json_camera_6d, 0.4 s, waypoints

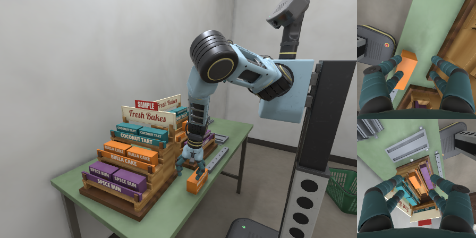R 270 -263 1201, -20 97 17, 57 25 -78, 54, tips 18 -35 131, 19 35 131, -19 34 131, -19 -35 131. L 45 226 756, -13 92 37, -98 -18 10, 57, tips 19 37 131, 19 -37 131, -19 -36 131, -19 37 131. Base. Camera 532, 0 -95 -31
{"right": {"position": [0.270, -0.263, 1.201], "rotation": [0.794, 0.059, 0.605, 0.575, 0.252, -0.778], "gripper": 0.054, "thumb": [0.018, -0.035, 0.131], "index": [0.019, 0.035, 0.131], "middle": [-0.019, 0.034, 0.131], "ring": [-0.019, -0.035, 0.131]}, "left": {"position": [0.045, 0.226, 0.756], "rotation": [-0.154, 0.353, -0.923, -0.979, -0.179, 0.095], "gripper": 0.057, "thumb": [0.019, 0.037, 0.131], "index": [0.019, -0.037, 0.131], "middle": [-0.019, -0.036, 0.131], "ring": [-0.019, 0.037, 0.131]}, "base": [0.000, 0.000, 0.000]}

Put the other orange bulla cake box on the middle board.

{"right": {"position": [0.271, -0.263, 1.202], "rotation": [0.794, 0.059, 0.605, 0.575, 0.252, -0.778], "gripper": 0.054, "thumb": [0.018, -0.035, 0.131], "index": [0.019, 0.035, 0.131], "middle": [-0.019, 0.034, 0.131], "ring": [-0.019, -0.035, 0.131]}, "left": {"position": [0.088, 0.207, 0.810], "rotation": [-0.510, 0.265, -0.819, -0.860, -0.155, 0.485], "gripper": 0.057, "thumb": [0.019, 0.037, 0.131], "index": [0.019, -0.037, 0.131], "middle": [-0.019, -0.037, 0.131], "ring": [-0.019, 0.037, 0.131]}, "base": [0.000, 0.000, 0.000]}
